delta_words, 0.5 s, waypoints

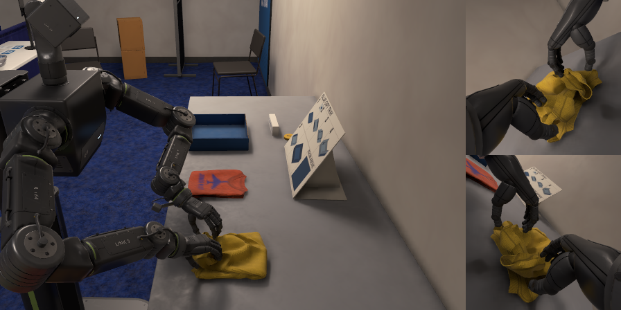R -71 763 846, 28 95 16, 82 -32 47, 44, tips 13 11 104, 17 68 106, 3 68 105, -11 68 102, -23 69 92. L -73 764 953, 28 95 -15, -84 32 43, 44, tips 13 -11 104, 18 -68 106, 3 -68 105, -11 -68 102, -23 -70 91. Base. Camera 808, 0 46 89, 100 -1 0

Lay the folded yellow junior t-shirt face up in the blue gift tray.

R left 21 up 13 near 1 tipnear 6 tipleft 11 open 1t500501500m500500500 L left 20 up 13 near 1 tipaway 6 tipleft 11 open 1t500500500i500500500m500501500r500500500l500500500 B500500500
